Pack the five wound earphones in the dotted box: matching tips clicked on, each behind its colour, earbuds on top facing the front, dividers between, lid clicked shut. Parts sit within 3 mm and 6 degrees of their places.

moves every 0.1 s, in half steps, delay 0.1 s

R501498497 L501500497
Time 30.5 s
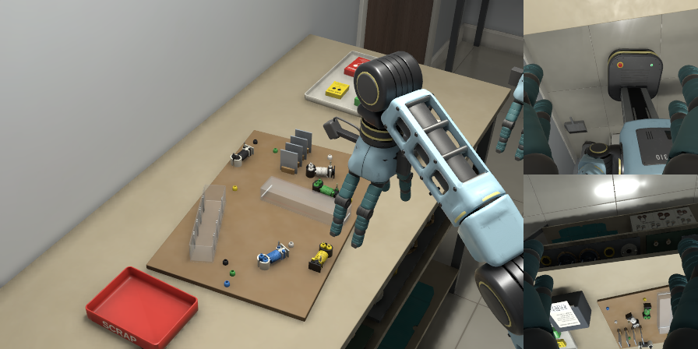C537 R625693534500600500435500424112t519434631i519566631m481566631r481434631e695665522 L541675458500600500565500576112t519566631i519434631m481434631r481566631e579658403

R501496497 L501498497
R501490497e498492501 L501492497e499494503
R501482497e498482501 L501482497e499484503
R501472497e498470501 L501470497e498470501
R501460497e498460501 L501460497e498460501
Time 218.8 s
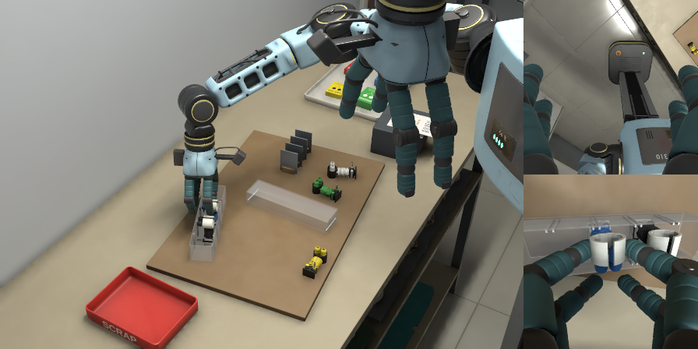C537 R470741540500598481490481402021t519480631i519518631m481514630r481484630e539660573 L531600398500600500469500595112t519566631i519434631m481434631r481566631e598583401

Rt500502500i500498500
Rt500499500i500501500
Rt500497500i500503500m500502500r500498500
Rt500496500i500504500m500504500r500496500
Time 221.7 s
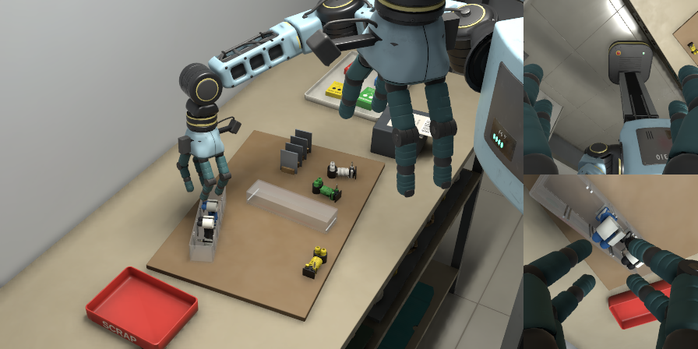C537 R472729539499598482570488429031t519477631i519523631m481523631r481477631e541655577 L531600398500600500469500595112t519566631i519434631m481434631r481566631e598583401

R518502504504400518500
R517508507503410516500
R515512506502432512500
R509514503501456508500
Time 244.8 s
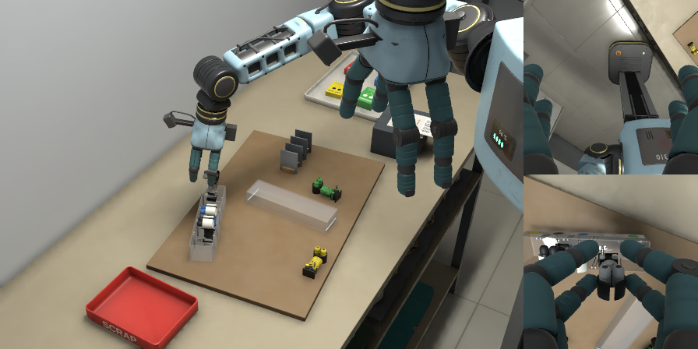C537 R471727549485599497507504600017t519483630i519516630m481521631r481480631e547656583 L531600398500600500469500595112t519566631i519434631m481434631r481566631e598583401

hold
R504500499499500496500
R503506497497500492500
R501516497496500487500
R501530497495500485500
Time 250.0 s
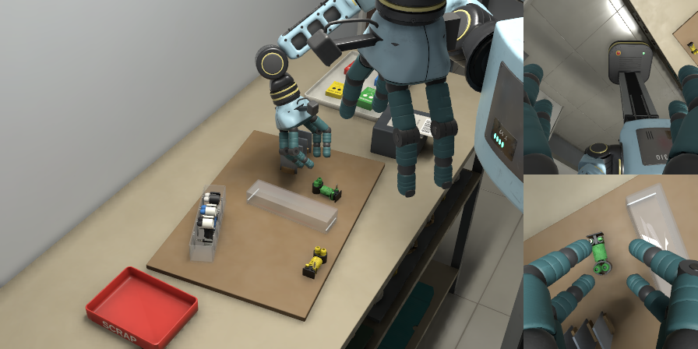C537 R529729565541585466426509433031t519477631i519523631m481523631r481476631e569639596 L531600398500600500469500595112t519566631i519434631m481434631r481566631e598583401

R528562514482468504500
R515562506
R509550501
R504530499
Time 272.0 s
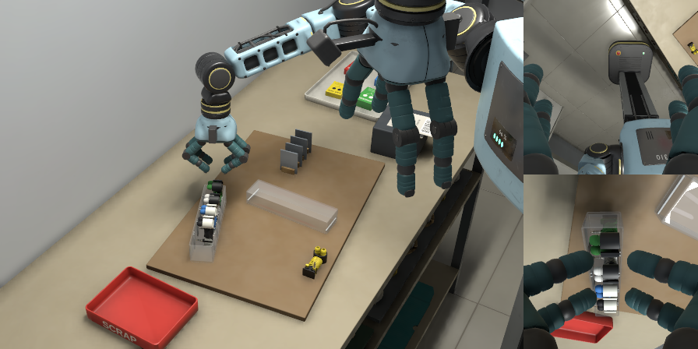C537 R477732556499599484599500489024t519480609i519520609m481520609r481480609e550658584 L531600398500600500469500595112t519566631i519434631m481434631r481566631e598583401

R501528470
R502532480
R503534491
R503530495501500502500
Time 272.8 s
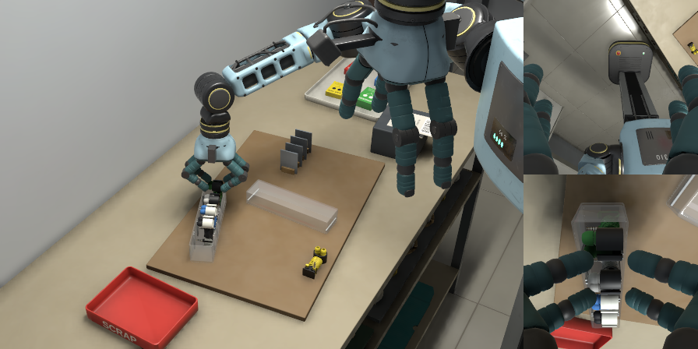C537 R477740551499599485599500490024t519480610i519520609m481520609r481480609e548662581 L531600398500600500469500595112t519566631i519434631m481434631r481566631e598583401

hold
hold
Rt500506500i500495500m500495500r500505500
hold
Ri500495500m500495500r500505500
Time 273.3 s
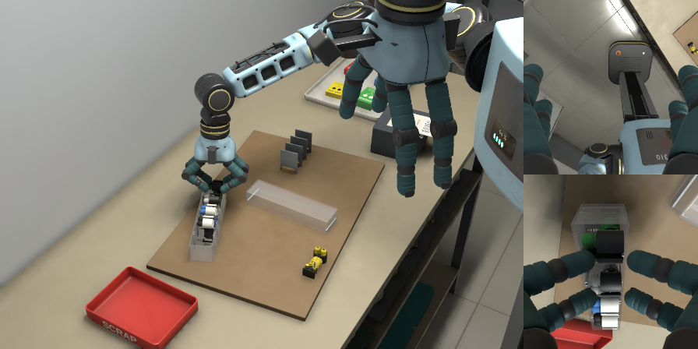C537 R477740551498599485599500490020t519483610i519518609m481518609r481482609e548662581 L531600398500600500469500595112t519566631i519434631m481434631r481566631e598583401

Rt500506500i500495500m500495500r500505500
Rt500506500i500495500m500495500r500505500
Rt500500499i500501500m500495500r500505500
Ri500501500m500495500r500505500
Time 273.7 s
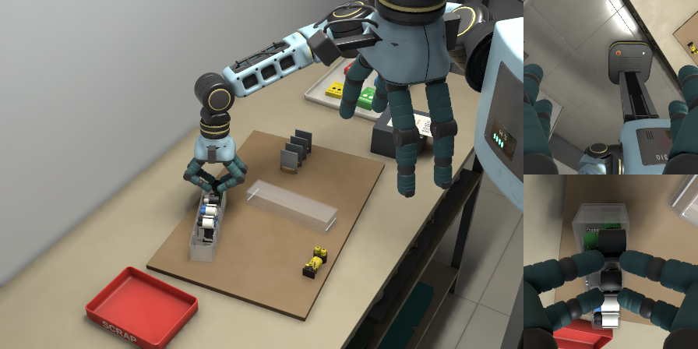C537 R477740551498599485599500490010t519489610i519514610m481512609r481487609e548662581 L531600398500600500469500595112t519566631i519434631m481434631r481566631e598583401

Rm500495500r500505500
Rm500495500r500505500
Rm500497500
Rt500502499i500497498m500499498r500501498
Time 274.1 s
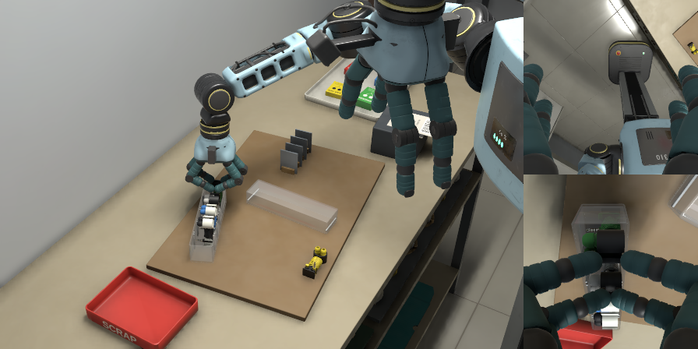C537 R477740551498599485599500490013t519486609i519515609m481507610r481493610e548662581 L531600398500600500469500595112t519566631i519434631m481434631r481566631e598583401

hold
R504496499m500499498r500501498
R501494497
R501492496
R499492492t500501500
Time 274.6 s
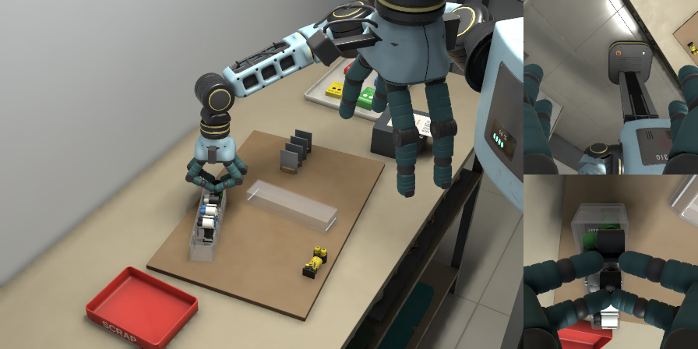C537 R477740551498599485599500490010t519487608i519513608m481507608r481493608e548662581 L531600398500600500469500595112t519566631i519434631m481434631r481566631e598583401

hold
R502496493
hold
hold
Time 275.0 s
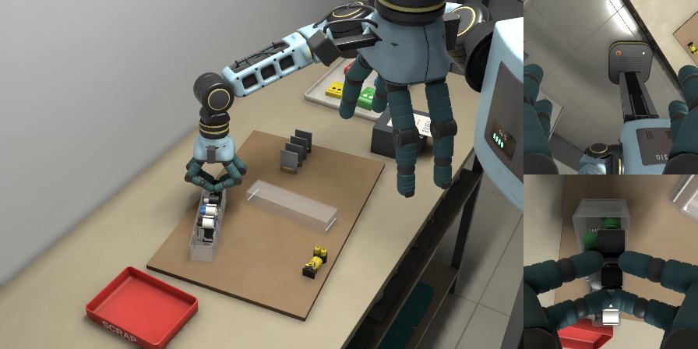C537 R476739550498599485599500490010t519487609i519513608m481507608r481493608e547662581 L531600398500600500469500595112t519566631i519434631m481434631r481566631e598583401

hold
R502500499
R502502499
R502504499
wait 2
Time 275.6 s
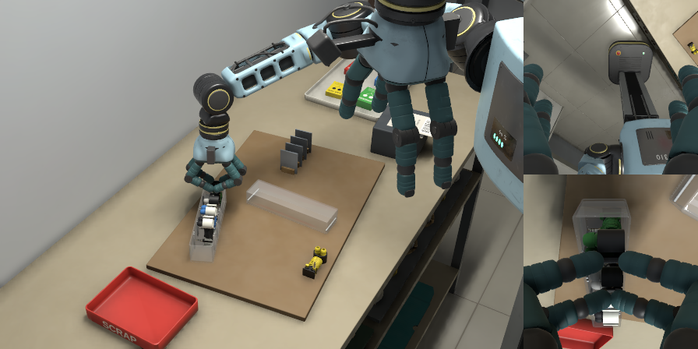C537 R476740550498599485599500490010t519487609i519513608m481507608r481493608e547662580 L531600398500600500469500595112t519566631i519434631m481434631r481566631e598583401

Ri500498500
hold
hold
Ri500499500
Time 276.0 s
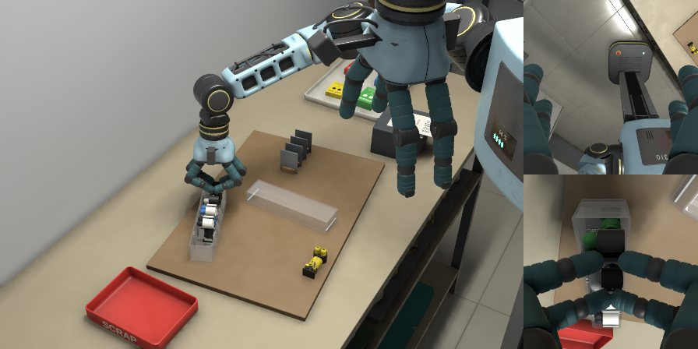C537 R476740550498599485599500490010t519487609i519513608m481507608r481493608e547662580 L531600398500600500469500595112t519566631i519434631m481434631r481566631e598583401

R502500499t500500499i500500499m500499500r500499500
Rt500498500i500503500m500502500r500498500
Rt500495500i500505500m500505500r500495500
Rt500492500i500509500m500512500r500489500
Rt500494500i500507500r500489500
Ri500502501m500509501r500492501
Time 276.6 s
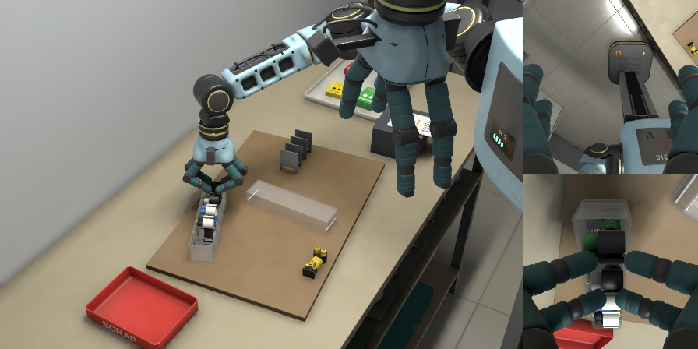C537 R476741550498599485599500490022t519482609i519519608m481514608r481486608e547663580 L531600398500600500469500595112t519566631i519434631m481434631r481566631e598583401

Ri500500501
R504494499
R504488499r500499500
R503480503
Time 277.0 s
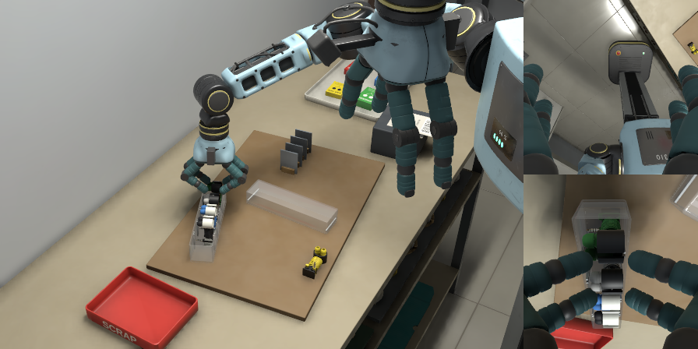C537 R476740550498599485599500490025t519480609i519520609m481520609r481481609e547663580 L531600398500600500469500595112t519566631i519434631m481434631r481566631e598583401

R503468509
R504462518
R504460526
R507464527
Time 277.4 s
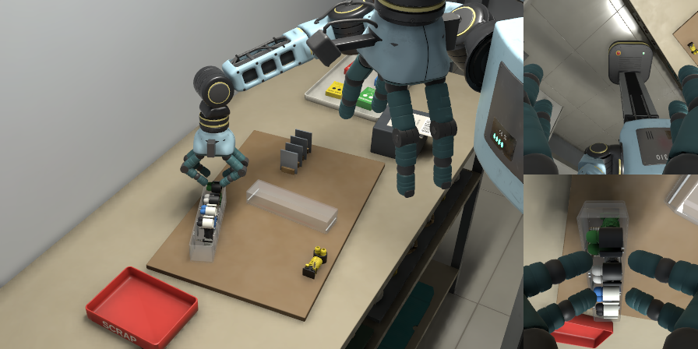C537 R476736552498599485599500490025t519480609i519520609m481520609r481480609e548661582 L531600398500600500469500595112t519566631i519434631m481434631r481566631e598583401

R506472525
R506480517
hold
hold
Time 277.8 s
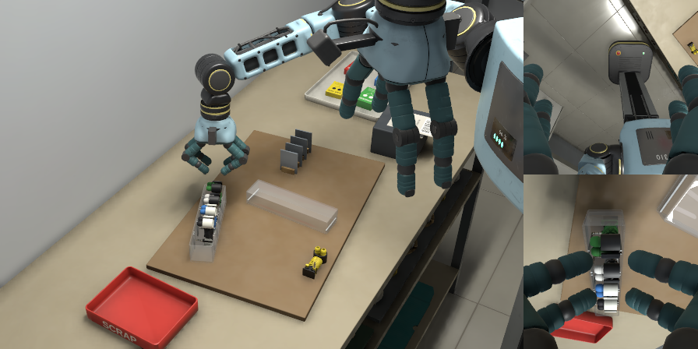C537 R477732556498599485599500490025t519480609i519520609m481520609r481480609e550658584 L531600398500600500469500595112t519566631i519434631m481434631r481566631e598583401

hold
R502498499
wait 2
R501498491500502500500
R501498478
R499496460
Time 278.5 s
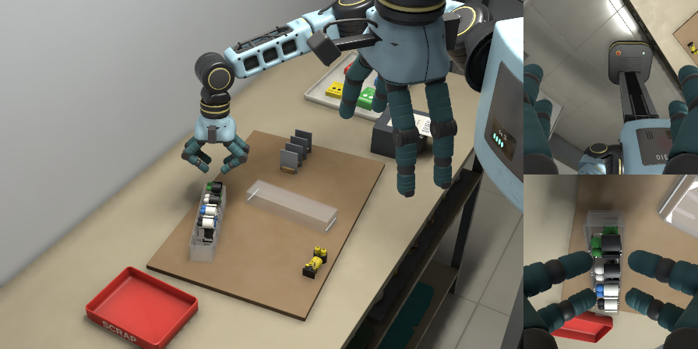C537 R477732556498599485599500490025t519480609i519520609m481520609r481480609e550658584 L531600398500600500469500595112t519566631i519434631m481434631r481566631e598583401

R497496448500502500500
R497496448e482506483
R498498456e484504484
R499498473
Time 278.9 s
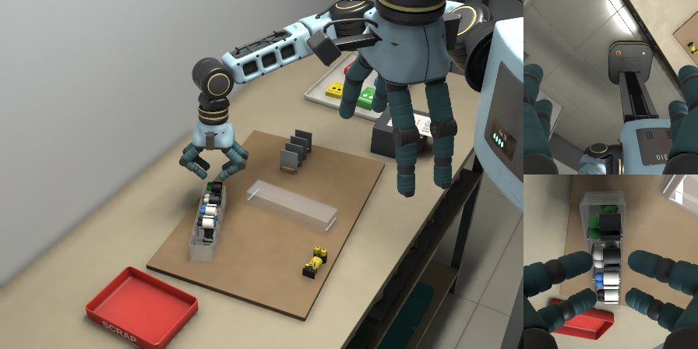C537 R476731549498599485599500488025t519480609i519520609m481520609r481480609e548659582 L531600398500600500469500595112t519566631i519434631m481434631r481566631e598583401

hold
hold
hold
hold
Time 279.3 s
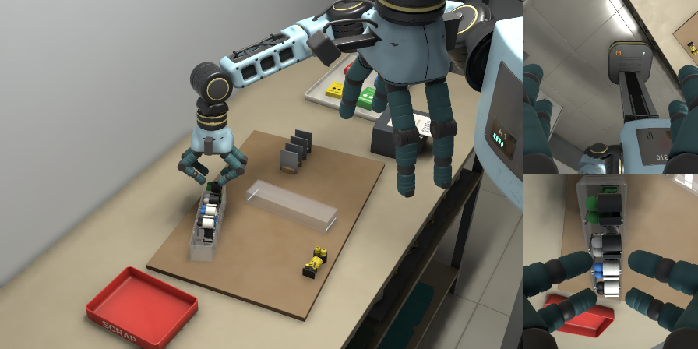C537 R476731546498599485599500488025t519480609i519520609m481520609r481480609e547659581 L531600398500600500469500595112t519566631i519434631m481434631r481566631e598582401

R502500493
R501504485
R502508474500498500500
R499514466
R500522468
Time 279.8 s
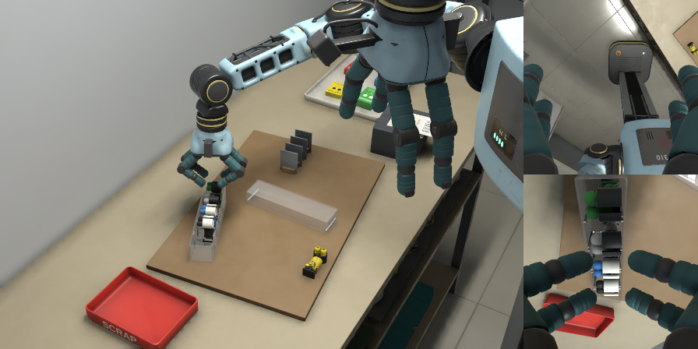C537 R476732544498599484599500488025t519480609i519520609m481520609r481480609e546660580 L531600398500600500469500595112t519566631i519434631m481434631r481566631e598582401

R500530475500498500500
R502534487
R502534493
R503526497
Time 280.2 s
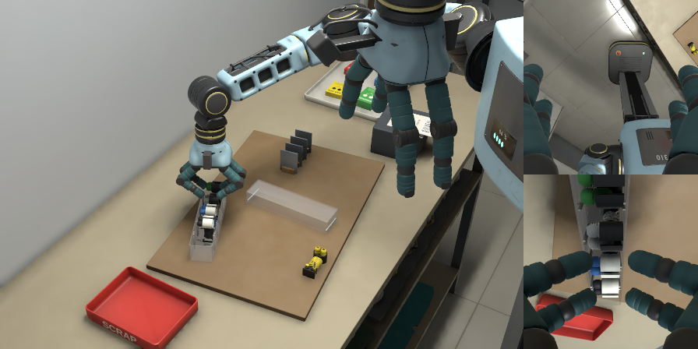C537 R475736540499599484599499490025t519480609i519520609m481520609r481480609e545663578 L531600398500600500469500595112t519566631i519434631m481434631r481566631e598582401

R503518497
hold
hold
hold
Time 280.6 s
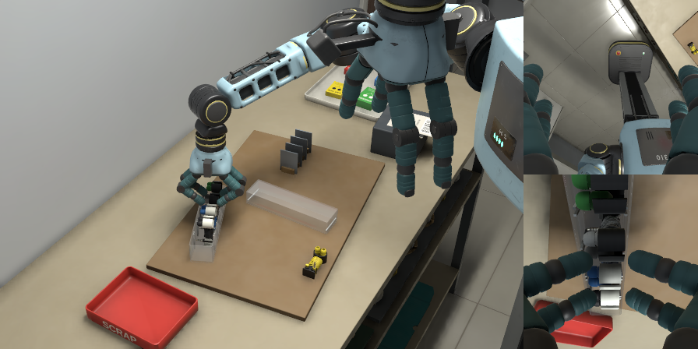C537 R475740540499599484599499490025t519480609i519520609m481520609r481480609e544664577 L531600398500600500469500595112t519566631i519434631m481434631r481566631e598582401

hold
Rt500504501i500495500m500495500r500505500
hold
Rt500505500i500495500m500495500r500505500
Rt500505500i500495500m500495500r500505500
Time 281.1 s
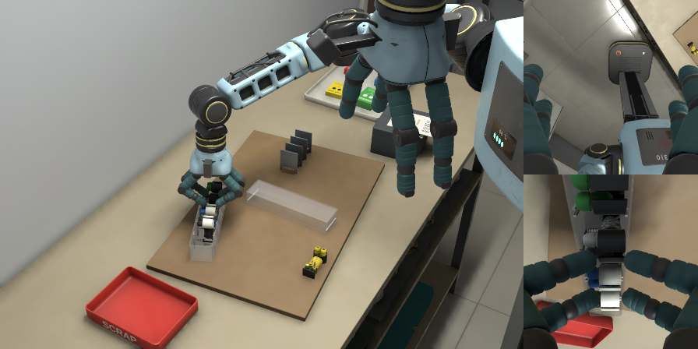C537 R475740540499599484599500490018t519483609i519517609m481516609r481484609e544664577 L531600398500600500469500595112t519566631i519434631m481434631r481566631e598582401

Rt500505500i500495500m500495500r500505500
Rt500505500i500495500m500495500r500505500
Rt500499500i500501500m500495500r500505500
Rm500495500r500505500
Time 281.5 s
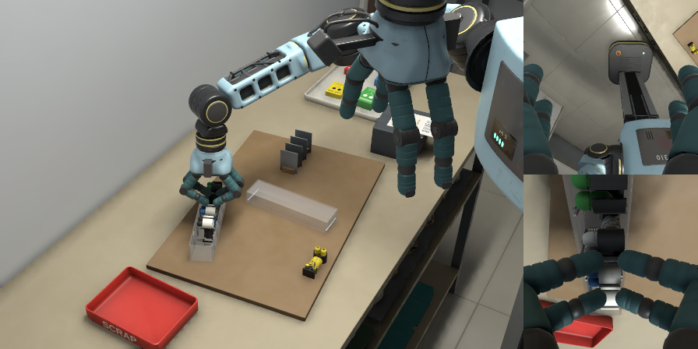C537 R475740540499599485599500490010t519488610i519513610m481511609r481489609e544664577 L531600398500600500469500595112t519566631i519434631m481434631r481566631e598582401

Ri500501499m500495500r500505500
Rm500495500r500505500
Rt500503499i500497499m500499499r500501499
Rm500499498
Ri500496499r500501498
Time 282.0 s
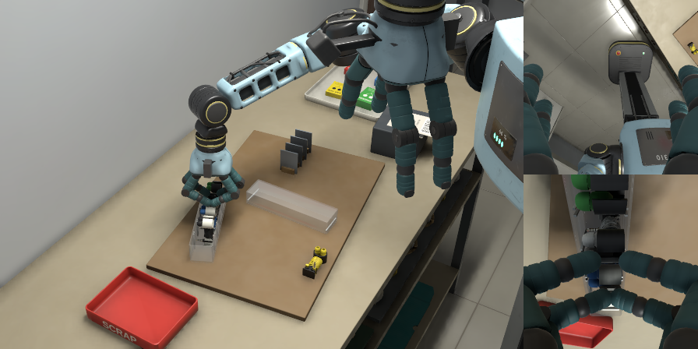C537 R475740540499599485599500490012t519486609i519514609m481507610r481493610e544664577 L531600398500600500469500595112t519566631i519434631m481434631r481566631e598582401

R502496499
R503494501
R503494503t500502499
R501494504500502500500
hold
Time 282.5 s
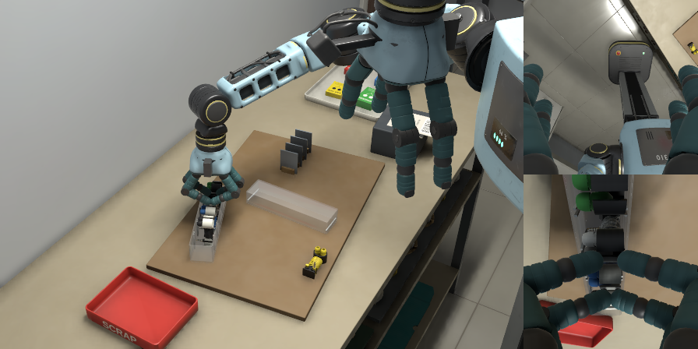C537 R475740540499599485599500490010t519487609i519513609m481507608r481493608e544664577 L531600398500600500469500595112t519566631i519434631m481434631r481566631e598582401

R503496501
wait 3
R502500499
hold
R504502499
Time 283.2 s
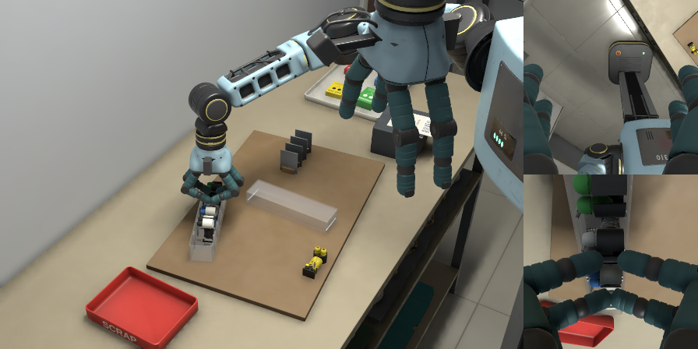C537 R475740541499599484599499489010t519487609i519513609m481507608r481493608e544664577 L531600398500600500469500595112t519566631i519434631m481434631r481566631e598582401

R504502499
hold
hold
R502500499
hold
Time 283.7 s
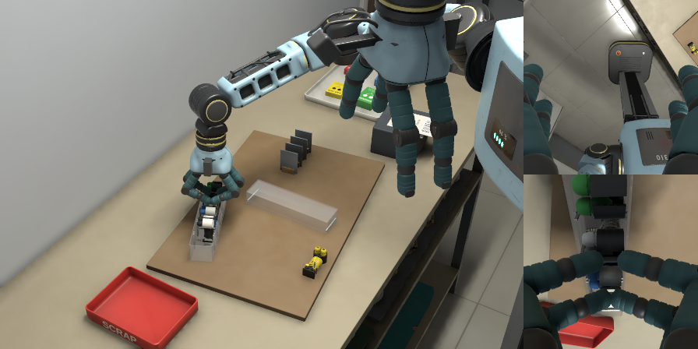C537 R475740541499599485599500489010t519487609i519513609m481507608r481493608e544664577 L531600398500600500469500595112t519566631i519434631m481434631r481566631e598582401

Rt500501500i500498499r500501500
Rt500500501i500500501m500501500r500500499
Rt500498500i500502500m500502500r500498500
Rt500495500i500505500m500504500r500495500
Rt500490499i500510499m500512500r500488500
Rt500494500i500510500
Ri500504500
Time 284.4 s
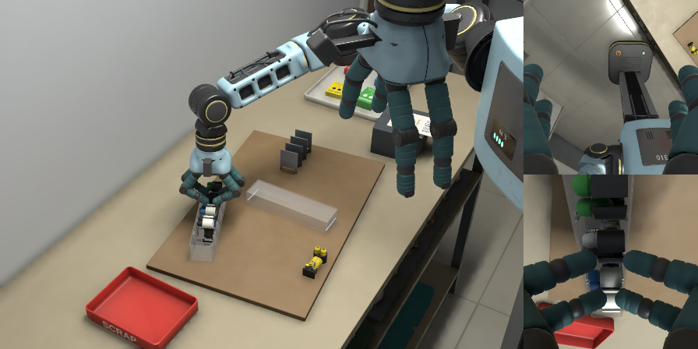C537 R475740541499599485599499489022t519481609i519519609m481514609r481486609e544664577 L531600398500600500469500595112t519566631i519434631m481434631r481566631e598582401

Rr500496500
R504494499t500501500i500498500
R504488499
R503480503
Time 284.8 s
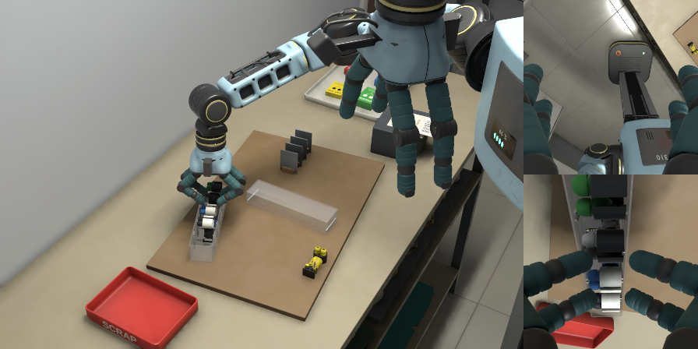C537 R475740541499599485599499489025t519480609i519521609m481520609r481481609e544664577 L531600398500600500469500595112t519566631i519434631m481434631r481566631e598582401

R503470509
R504462518
R506460525
R505462528
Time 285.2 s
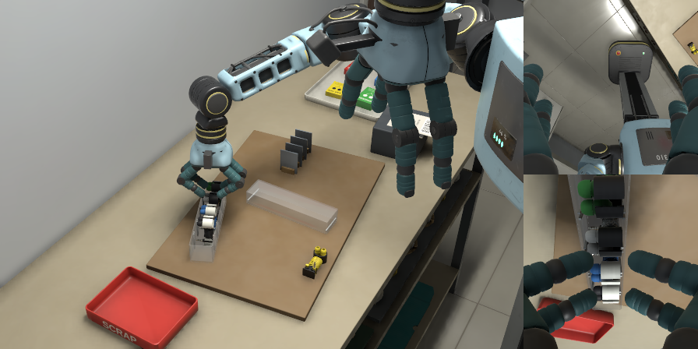C537 R476736542499599485599500489024t519480609i519520609m481520609r481481609e545662578 L531600398500600500469500595112t519566631i519434631m481434631r481566631e598582401

R506472523
R504480518
hold
hold
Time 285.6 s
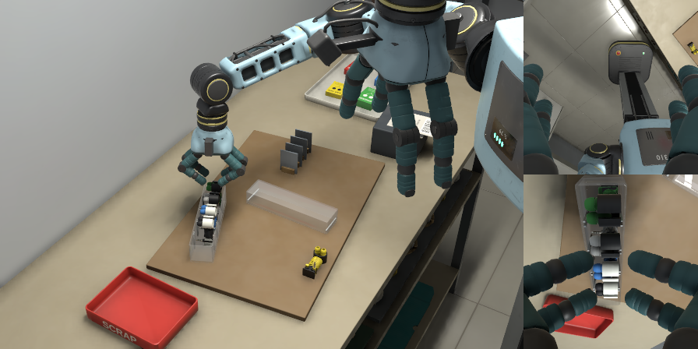C537 R476732546499599484599500489024t519480609i519520609m481520609r481480609e547660581 L531600398500600500469500595112t519566631i519434631m481434631r481566631e598582401

hold
hold
R504484499
R504468499
R504456499
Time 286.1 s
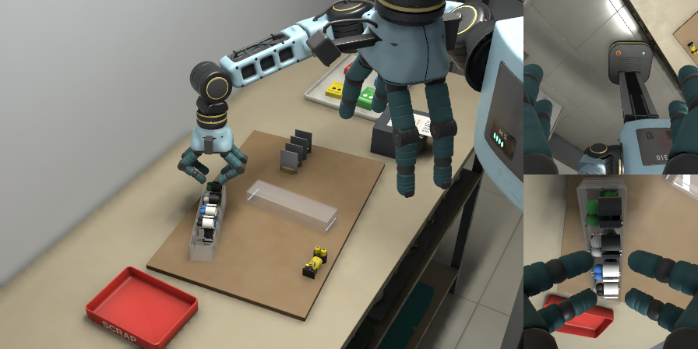C537 R476731547499599485599499489024t519480609i519520609m481520609r481480609e547660581 L531600398500600500469500595112t519566631i519434631m481434631r481566631e598582401

R503454497
R503466497
R502480499500502500500
hold
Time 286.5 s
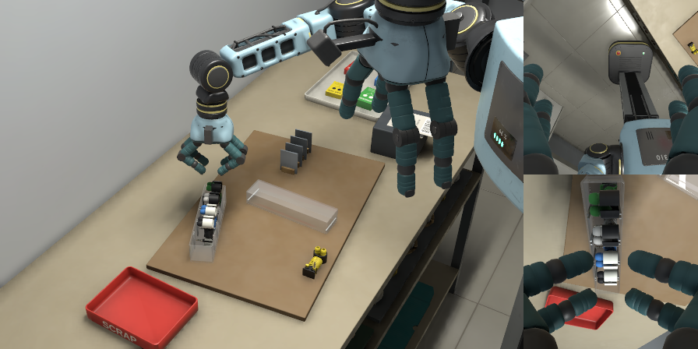C537 R476725546498599485599500489024t519480609i519520609m481520609r481480609e548658582 L531600398500600500469500595112t519566631i519434631m481434631r481566631e598582401

hold
hold
Rm500501501r500499501
Rt500495507i500505507m500506508r500494508
Rt500481518i500519519m500520519r500480519
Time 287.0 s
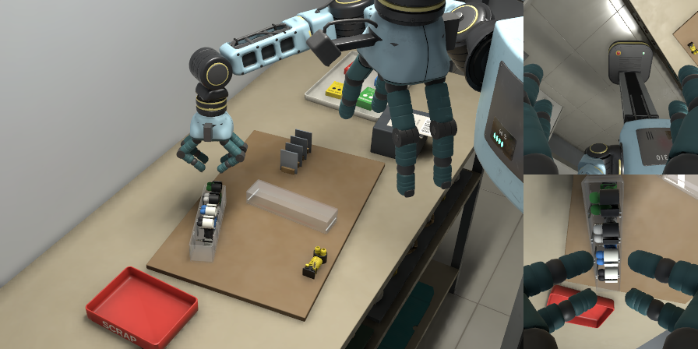C537 R476724547498599485599500488024t519480609i519520609m481520609r481480609e548657583 L531600398500600500469500595112t519566631i519434631m481434631r481566631e598582401

Rt500466522i500536522m500535522r500464522
Rt500462515i500537516m500536516r500464516
Ri500530506m500530506r500470506
Rt500487500
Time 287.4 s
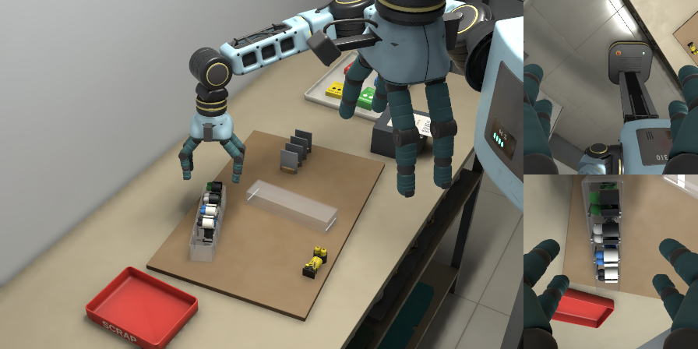C537 R476724547498599485599500488096t519443632i519555632m481554632r481446632e548657583 L531600398500600500469500595112t519566631i519434631m481434631r481566631e598582401

Rt500495499
hold
R505498496t500504500i500495500m500495500r500505500
R518500492500502500500t500511500i500488500m500488500r500512500
R536504482502506499500t500511500
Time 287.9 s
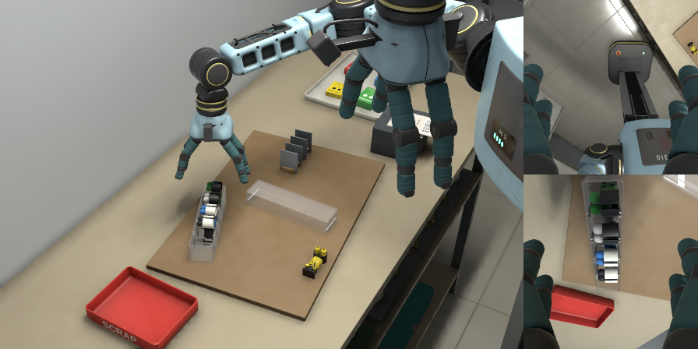C537 R476724547498599484599500488112t519435632i519565632m481565631r481435631e548657583 L531600398500600500469500595112t519566631i519434631m481434631r481566631e598582401

R567508467506512498500t500510499i500490499m500490499r500510499
R596512453508518497500t500510499i500490499m500490499r500510499
R620516441509522495500t500511500i500489500m500489500r500511500
R634518434509526495500t500512500i500488500m500488500r500512500
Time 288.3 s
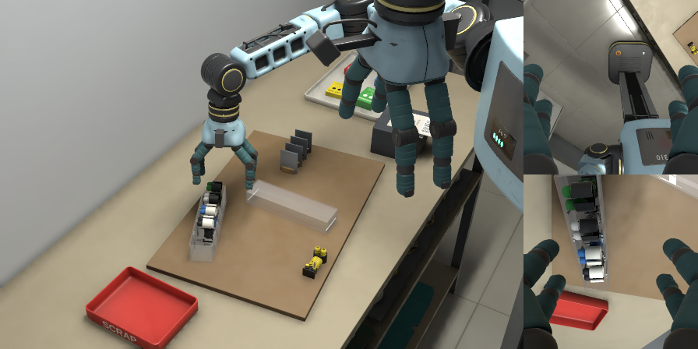C537 R484725543498599487599500483086t519450631i519551631m481552631r481448631e551655586 L531600398500600500469500595112t519566631i519434631m481434631r481566631e598582401

R639520430509526495500t500512500i500488500m500488500r500512500
R641520430509528495500t500511500i500489500m500488500r500512500
R643522429509528495500t500512500i500488500m500488500r500512500
R642522432509528495500t500512500i500488500m500488500r500512500
